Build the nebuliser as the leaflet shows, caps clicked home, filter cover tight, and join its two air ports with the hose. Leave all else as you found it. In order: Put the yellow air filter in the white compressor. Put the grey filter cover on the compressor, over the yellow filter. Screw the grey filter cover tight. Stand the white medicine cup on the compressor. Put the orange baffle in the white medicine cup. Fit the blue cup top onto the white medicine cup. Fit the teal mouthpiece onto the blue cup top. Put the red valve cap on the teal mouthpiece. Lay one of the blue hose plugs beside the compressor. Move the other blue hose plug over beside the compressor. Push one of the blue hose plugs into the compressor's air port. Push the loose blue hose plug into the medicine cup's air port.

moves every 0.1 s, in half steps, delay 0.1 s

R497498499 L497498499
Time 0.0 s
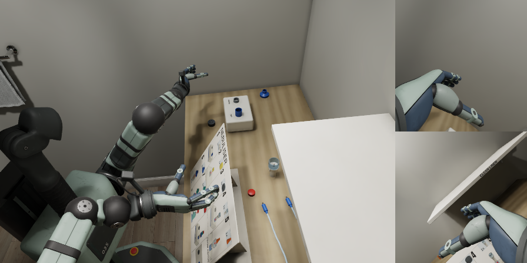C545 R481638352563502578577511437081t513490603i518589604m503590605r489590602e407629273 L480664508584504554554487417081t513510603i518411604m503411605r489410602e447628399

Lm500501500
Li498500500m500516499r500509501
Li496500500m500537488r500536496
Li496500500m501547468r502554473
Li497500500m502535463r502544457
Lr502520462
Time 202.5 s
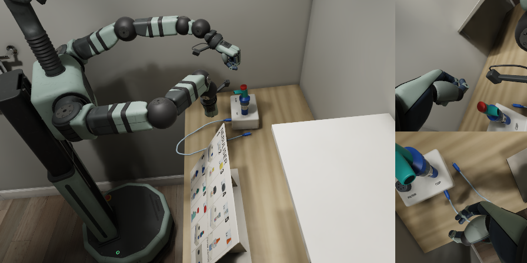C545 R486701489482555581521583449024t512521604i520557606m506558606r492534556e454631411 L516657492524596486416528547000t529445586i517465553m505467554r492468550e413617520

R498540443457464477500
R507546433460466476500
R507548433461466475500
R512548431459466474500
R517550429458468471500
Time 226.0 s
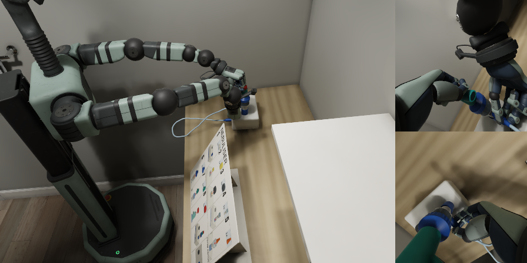C545 R515707493506542591499591458006t510530603i521551606m504548606r492536547e453641432 L522685494536592485417539539000t529445586i517465553m505467553r492468550e417639519

R520490498
hold
R521490496
Lm500501499
R521492496
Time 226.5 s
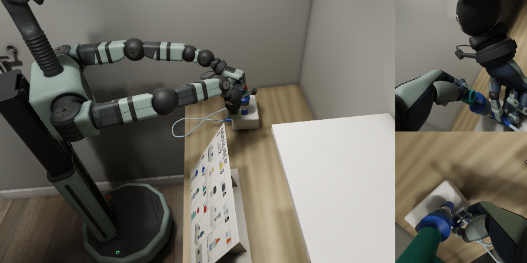C545 R515707493506542591498591458006t510530603i521551606m504549606r492536547e453641432 L522685494536592485417539539000t529445586i517465553m505467554r492468550e417639519

hold
hold
hold
R521490496
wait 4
R520490493
hold
R519492495
hold
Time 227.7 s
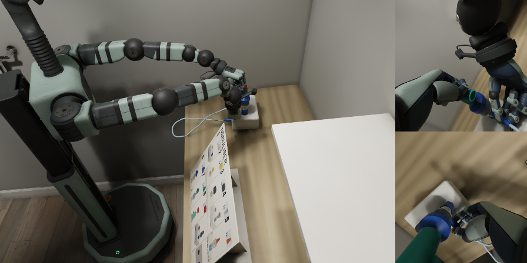C545 R515707493506541591498591459006t510530603i521551606m504549606r492536547e453641432 L522685494536592485417539539000t529445586i517465553m505466554r492468550e417639519

R515494496
R512496497
R507496499
R504498500
R503498499
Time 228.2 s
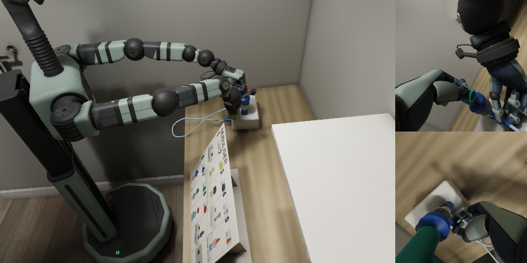C545 R515707493507541591499591459006t511530604i521550606m505548606r492536547e454641430 L523685494536592485417539539000t529445586i517465553m505466553r492468550e417639519

R498500499
R497500501
R497500501
R497500501t502515495i497491497m500491495
Rt502516494i497490497m500490495
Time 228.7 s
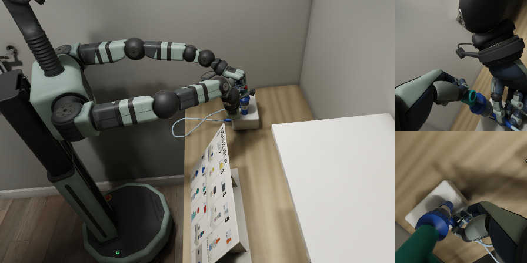C545 R515707492508541591500591459007t512530604i521550606m505548606r492536547e454640427 L523685493536592485417539539000t529445586i517465553m505467552r492468550e417638519

Rt502518493i497489496m499489494
Rt502521492i498488496m499488494 Lm500501501
Rt501517494i498490497m499491496
Rt500506498i499497499m500497498
R502500501t500499500i499500500m499500500
Ri500501500m500501500 Lm500501502
Rt500499500
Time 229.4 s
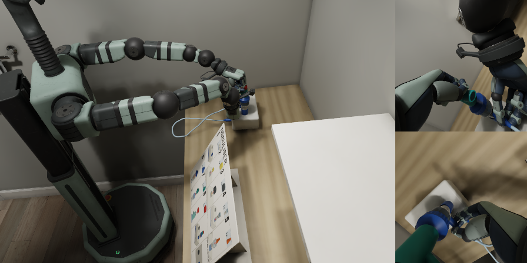C545 R514707492508541591500591459009t512529604i520552606m506549606r492536547e454640427 L523685494536592485417539539000t529445586i517465553m505467553r492468550e417638519

Rt500499500i500501500m500501500
Rt500497499i500503499m500503499
R500500496t500493500i499506499m500508499r500499502
R497496488t501490500i499508499m500513498r500498505
R493490475m500509499r500498506
R489488469t501496501i500503500m500504500r500499505
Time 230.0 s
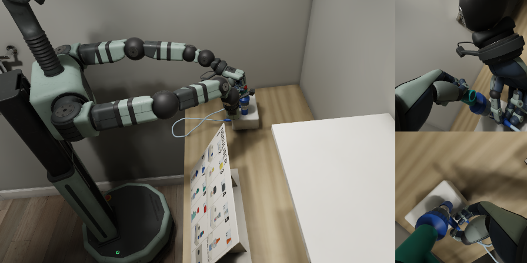C545 R514707491508541591500591459023t512522604i520558605m506558605r492535549e454640426 L523685494536592485417539539000t529445586i517465553m505466553r492468550e417638519

R489490469m500499500r500500504 Lm499501502
R491490475
R497494488
hold
R499502502 Lm500501502
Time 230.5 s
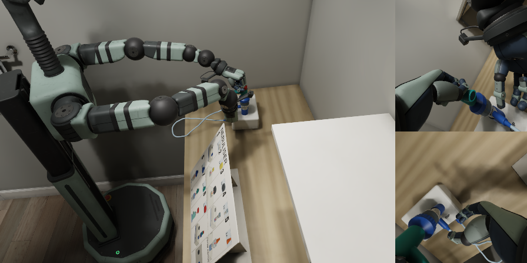C545 R512704485508541591500591459030t513518605i520561605m506561605r492534555e455637416 L523685493536592485417539539000t529445586i517465553m504466553r492468550e417638519

hold
hold
Lm501501502
hold
R502504501
R503504499
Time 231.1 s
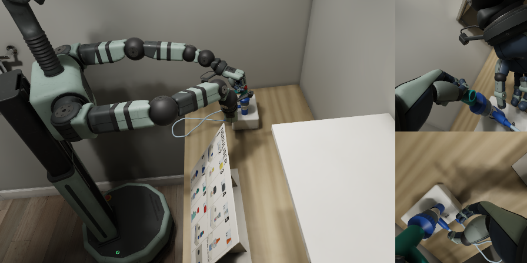C545 R512704485508541591500591459030t513518605i520561605m506561605r492534555e455637416 L523685494536592485417539539000t529445586i517465553m505466553r492468550e417638519

hold
R502502501 Lm500501503
hold
hold
R488492493t500497499i500502500m500503500 L491526501
R472480484t500493499i500506500m500506500 L493510501
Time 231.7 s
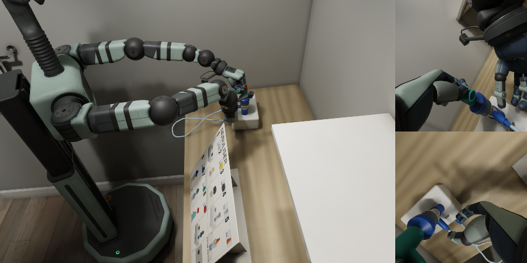C545 R511704484508541591500591459031t513518605i520561605m506561605r492534555e454637414 L522685494535592485416538540000t529445586i517465553m505466554r492468550e417638519

R454466470t500490500i500509500m500509500 L493490501
R440454463t500489500i500511500m500511500 L491468501
R430448459t500489500i500511500m500511500 L480438502
R428448460t500489500i500511500m500511500e478486430 L464416508m500499498
R435458468i500507500 L448412515
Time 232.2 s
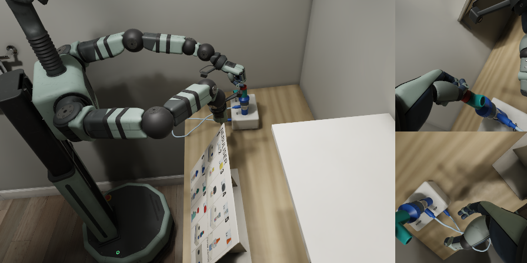C545 R499694476508541591499591459059t512504604i520575605m506575605r492534555e451631397 L521677494533593485416536540000t529445586i517465553m505467556r492468550e416629520

R452468475 L442416519
R468480484 L447426517
R480486491 L457438514
R488494497 L473464508
hold
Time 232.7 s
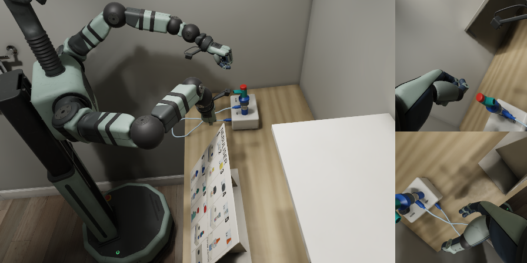C545 R490688471508541591499591459070t512498604i520580605m506580605r492534555e447629386 L509657498533593485416537539000t529445586i517465553m505466554r492468550e405601522

hold
hold
hold
R496498500
R493496501
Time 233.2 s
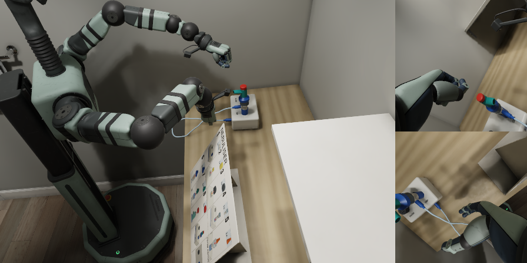C545 R490688471508541591499591459070t512498604i520580605m506580605r492534555e447629386 L509657498533593485415536539000t529445586i517465553m505466554r492468550e405601522

R493494501 L497498501
hold
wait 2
Lt500501501i500501502
Lt499510508i500505518m500501508r500501503
Lt498532519i501492542m499494530r500503518
